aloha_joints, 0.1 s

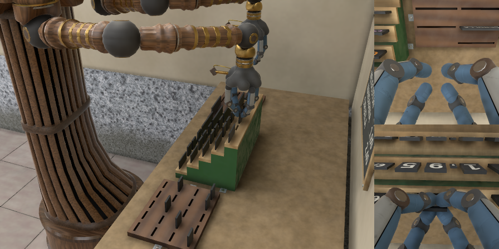R joints 29 99 -100 76 100 -84 4, 812 -169 228, 0 -2 -100, 76 66 -2, 7, tips 0 -14 177, 12 -1 177, -2 13 177, -13 1 177. L joints -42 100 92 82 -98 -88 -90, 793 207 290, 3 -1 -100, -65 76 -3, 28, tips 0 24 179, 24 0 179, 0 -24 179, -24 0 179. Torso joints 327. Base. Camera 972 -1360 880, -25 82 -51, 96 29 -1
[-0.734, 1.747, 1.608, 1.439, -1.719, -1.537, -1.569, 0.14, 0.000, 0.024, 0.179, 0.024, 0.000, 0.179, 0.000, -0.024, 0.179, -0.024, 0.000, 0.179, 0.514, 1.723, -1.741, 1.326, 1.740, -1.458, 0.075, 0.04, 0.000, -0.014, 0.177, 0.012, -0.001, 0.177, -0.002, 0.013, 0.177, -0.013, 0.001, 0.177, 0.327, 0.000, 0.000, 0.000]

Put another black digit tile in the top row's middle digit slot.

[-0.734, 1.747, 1.608, 1.439, -1.719, -1.537, -1.569, 0.14, 0.000, 0.023, 0.179, 0.024, 0.000, 0.179, 0.000, -0.024, 0.179, -0.024, 0.000, 0.179, 0.511, 1.722, -1.741, 1.321, 1.741, -1.459, 0.072, 0.00, 0.000, -0.015, 0.177, 0.013, -0.001, 0.177, -0.002, 0.014, 0.177, -0.014, 0.001, 0.177, 0.326, 0.000, 0.000, 0.000]
